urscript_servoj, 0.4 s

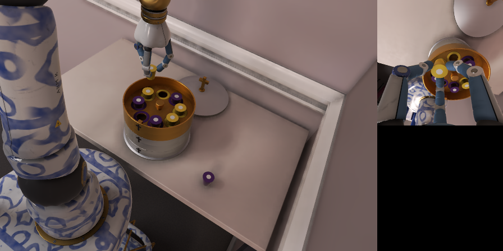R joints -37 7 -31 107 4 67 105, 439 57 196, 0 1 -100, -19 -98 -1, 28, tips 0 -24 146, 18 10 146, -19 11 146. Torso joints 449. Base. Camera -44 -277 664, 60 23 -77, 51 -85 14
servoj([-0.6523, 0.1159, -0.5483, 1.8723, 0.0748, 1.1656, 1.8397])
rq_move(204)
set_thumb([0.000, -0.024, 0.146])
set_index([0.018, 0.010, 0.146])
set_middle([-0.019, 0.011, 0.146])
set_torso([0.449])
set_base([0.000, 0.000, 0.0000])

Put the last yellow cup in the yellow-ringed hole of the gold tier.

servoj([-0.5695, 0.1635, -0.5825, 1.9463, 0.1035, 1.0552, 1.7131])
rq_move(231)
set_thumb([0.000, -0.019, 0.144])
set_index([0.011, 0.007, 0.143])
set_middle([-0.012, 0.008, 0.143])
set_base([0.000, 0.000, 0.0002])
